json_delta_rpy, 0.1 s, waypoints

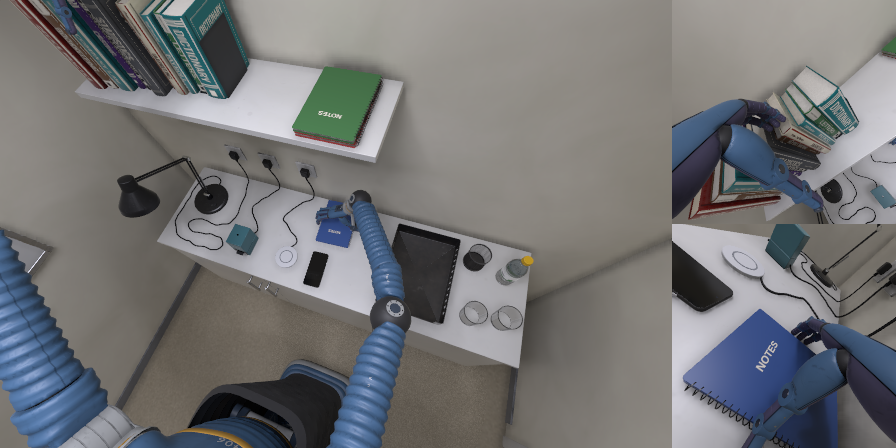R 865 61 -1, -12 -1 -99, -7 100 0, 116, tips 15 -49 123, 23 135 125, 6 135 125, -11 136 120. L 774 415 951, 0 0 -100, -100 0 0, 116, tips 15 27 139, 23 -111 142, 6 -111 142, -10 -112 137. Camera 361 -256 1234, 37 24 -90, 34 -93 -11

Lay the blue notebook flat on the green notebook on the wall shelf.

{"right": {"position": {"x": 1.8, "y": 0.8, "z": 2.0}, "rotation": {"roll": -0.1, "pitch": 0.0, "yaw": 0.0}, "thumb": {"thumb_x": -0.1, "thumb_y": -1.6, "thumb_z": -1.0}, "index": {"index_x": 0.0, "index_y": -9.3, "index_z": 8.4}, "middle": {"middle_x": 0.2, "middle_y": -9.3, "middle_z": 8.2}, "ring": {"ring_x": 0.0, "ring_y": -9.6, "ring_z": 8.4}}, "left": {"position": {"x": -0.3, "y": -0.1, "z": 0.2}, "rotation": {"roll": 0.1, "pitch": -0.1, "yaw": 0.0}}}
